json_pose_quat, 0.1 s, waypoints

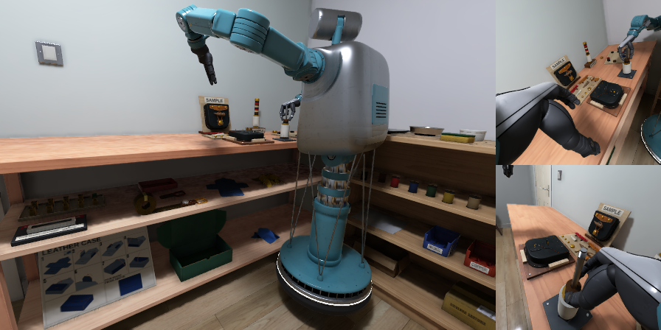R 384 -80 948, -23 43 -87, 88 47 -1, 17, tips 15 23 124, 16 65 126, 6 45 64. L 356 450 1102, -19 -28 -94, -82 58 0, 81, tips 15 1 124, 21 -95 126, 5 -95 125. Base. Camera -459 1005 996, 70 -67 -24, -68 -73 5
{"right": {"position": [0.384, -0.080, 0.948], "rotation": [0.217, -0.501, -0.828, -0.128], "gripper": 0.017, "thumb": [0.015, 0.023, 0.124], "index": [0.016, 0.065, 0.126], "middle": [0.006, 0.045, 0.064]}, "left": {"position": [0.356, 0.450, 1.102], "rotation": [0.152, 0.454, -0.874, 0.080], "gripper": 0.081, "thumb": [0.015, 0.001, 0.124], "index": [0.021, -0.095, 0.126], "middle": [0.005, -0.095, 0.125]}, "base": [0.000, 0.000, 0.000]}

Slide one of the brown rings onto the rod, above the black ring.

{"right": {"position": [0.384, -0.080, 0.947], "gripper": 0.019, "index": [0.016, 0.067, 0.126]}, "left": {"index": [0.021, -0.096, 0.125]}}
